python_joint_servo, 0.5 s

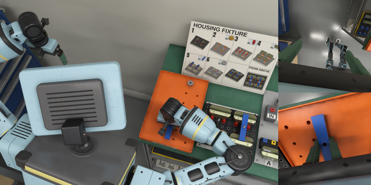R joints 113 57 -87 129 87 -91 68, 397 -230 45, 0 0 -100, -7 100 0, 24. L joints 7 134 51 99 135 -100 41, 414 292 361, 0 0 -100, 0 -100 0, 110. Torso joints 386. Base. Camera -37 -343 1294, 40 22 -89, 35 -93 -8
right.servo_j([1.977, 0.987, -1.515, 2.253, 1.519, -1.587, 1.194])
right.gripper.move(0.024)
left.servo_j([0.128, 2.346, 0.888, 1.730, 2.349, -1.754, 0.722])
left.gripper.move(0.110)
torso.move(0.386)
base.move(0.000, 0.000, 0.000)

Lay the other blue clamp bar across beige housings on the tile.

right.servo_j([2.052, 1.107, -1.422, 2.156, 1.639, -1.687, 0.993])
right.gripper.move(0.000)
